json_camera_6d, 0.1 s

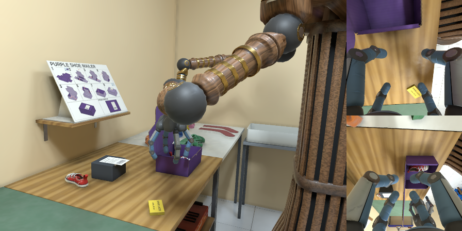R 18 -34 1494, -16 97 -20, 44 -11 -89, 46, tips 0 -33 179, 33 0 179, 0 32 179, -32 0 179. L -11 166 1101, -3 99 17, 95 -2 31, 118, tips 0 69 179, 68 0 179, 0 -69 179, -68 0 179. Base. Camera 471, 3 -99 -16
{"right": {"position": [0.018, -0.034, 1.494], "rotation": [0.881, 0.231, 0.412, 0.445, -0.113, -0.889], "gripper": 0.046, "thumb": [0.000, -0.033, 0.179], "index": [0.033, 0.000, 0.179], "middle": [0.000, 0.032, 0.179], "ring": [-0.032, 0.000, 0.179]}, "left": {"position": [-0.011, 0.166, 1.101], "rotation": [-0.307, -0.167, 0.937, 0.951, -0.021, 0.308], "gripper": 0.118, "thumb": [0.000, 0.069, 0.179], "index": [0.068, 0.000, 0.179], "middle": [0.000, -0.069, 0.179], "ring": [-0.068, 0.000, 0.179]}, "base": [0.000, 0.000, 0.000]}

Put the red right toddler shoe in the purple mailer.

{"right": {"position": [0.018, -0.033, 1.494], "rotation": [0.882, 0.230, 0.412, 0.444, -0.112, -0.889], "gripper": 0.045, "thumb": [0.000, -0.033, 0.179], "index": [0.033, 0.000, 0.179], "middle": [0.000, 0.033, 0.179], "ring": [-0.033, 0.000, 0.179]}, "left": {"position": [-0.047, 0.170, 1.068], "rotation": [-0.282, -0.158, 0.946, 0.959, -0.017, 0.283], "gripper": 0.117, "thumb": [0.000, 0.068, 0.179], "index": [0.068, 0.000, 0.179], "middle": [0.000, -0.069, 0.179], "ring": [-0.068, 0.000, 0.179]}, "base": [0.000, 0.000, 0.000]}
